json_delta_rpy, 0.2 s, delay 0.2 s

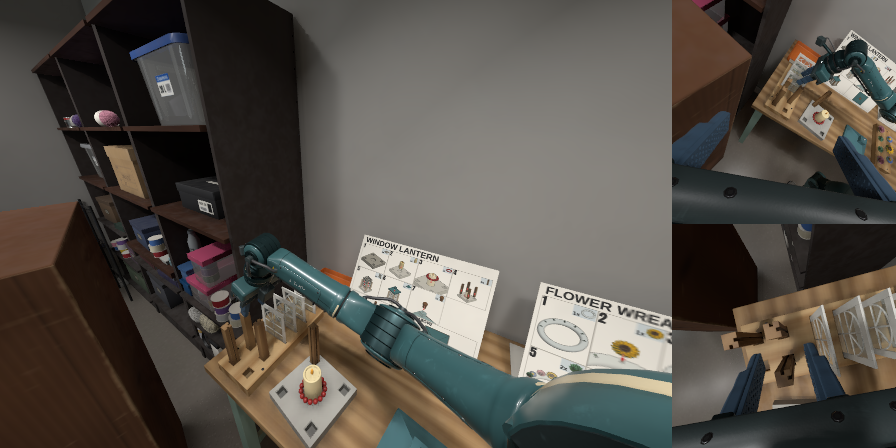R 628 -51 196, 32 18 -93, 48 -88 0, 42. L 471 305 477, 43 -64 -64, -69 -69 22, 110. Base. Head -26 23. Camera 113 -41 629, 83 -41 -39, -44 -90 0

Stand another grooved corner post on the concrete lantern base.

{"right": {"position": {"x": 2.8, "y": 3.0, "z": -1.3}, "rotation": {"roll": 0.0, "pitch": 0.3, "yaw": 0.0}}}
